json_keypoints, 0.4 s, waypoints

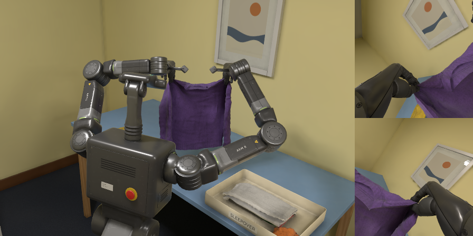R 577 -175 1263, 47 24 -85, 76 37 53, 0, tips 14 43 125, 22 51 126, 8 52 127, -12 47 122, -28 49 109. L 481 60 1263, 52 13 -84, -82 -21 -54, 0, tips 17 -42 125, 23 -52 126, 8 -50 126, -13 -47 122, -28 -49 109. Base. Camera -893 -586 1721, 84 37 -40, 42 -91 3
{"right": {"points": [520.0, -203.1, 1364.5, 569.1, -178.4, 1257.4, 584.3, -170.9, 1267.9], "thumb": [14.3, 42.8, 124.5], "index": [22.1, 50.5, 125.8], "middle": [7.9, 52.1, 127.4], "ring": [-12.4, 47.1, 121.9], "little": [-27.6, 48.9, 109.4]}, "left": {"points": [418.4, 44.0, 1364.0, 472.4, 58.0, 1257.3, 488.8, 62.1, 1268.0], "thumb": [16.9, -41.5, 125.3], "index": [23.0, -52.2, 126.2], "middle": [8.3, -49.9, 126.3], "ring": [-12.8, -47.2, 121.9], "little": [-27.6, -49.0, 109.3]}, "base": [0.0, 0.0, 0.000]}

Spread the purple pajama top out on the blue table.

{"right": {"points": [521.2, -203.2, 1363.7, 570.2, -178.3, 1256.5, 585.4, -170.8, 1267.1], "thumb": [19.3, 73.7, 108.8], "index": [18.7, 31.9, 117.2], "middle": [4.7, 39.6, 121.0], "ring": [-12.4, 47.6, 121.8], "little": [-27.9, 48.4, 109.3]}, "left": {"points": [419.5, 43.8, 1362.9, 473.3, 58.0, 1256.0, 490.2, 62.3, 1267.1], "thumb": [18.9, -75.9, 108.0], "index": [19.1, -34.0, 118.0], "middle": [4.6, -37.7, 119.8], "little": [-28.0, -49.5, 109.3]}, "base": [-33.2, -87.6, 0.117]}
